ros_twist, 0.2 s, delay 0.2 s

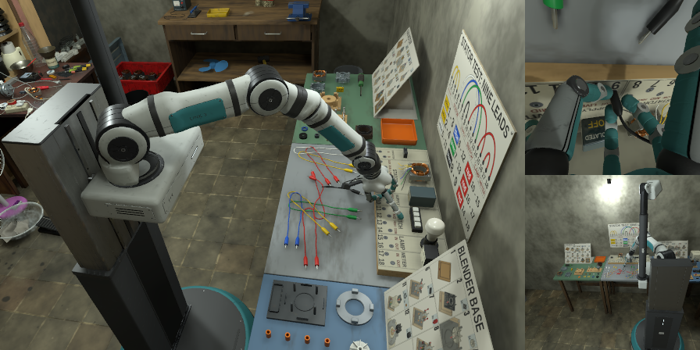R 725 365 46, 34 31 -89, 59 67 45, 19, tips 0 -13 143, 111 -36 131, 13 15 146, -13 15 146, -111 -36 131. Base. Camera 571 -670 1017, -19 73 -66, 98 19 -7

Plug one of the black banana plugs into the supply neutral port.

twist: {linear: {x: 0.000, y: 0.000, z: 0.064}, angular: {x: 0.00, y: 0.00, z: 0.00}}
gripper: {position: 0.040}
thumb: {thumb_x: 0.000, thumb_y: -0.015, thumb_z: 0.004}
index: {index_x: 0.000, index_y: 0.000, index_z: 0.000}
middle: {middle_x: 0.000, middle_y: 0.000, middle_z: 0.000}
ring: {ring_x: 0.003, ring_y: -0.007, ring_z: -0.003}
little: {little_x: -0.005, little_y: -0.001, little_z: -0.005}
cmd_vel: {linear: {x: 0.000, y: 0.000}, angular: {z: 0.00}}
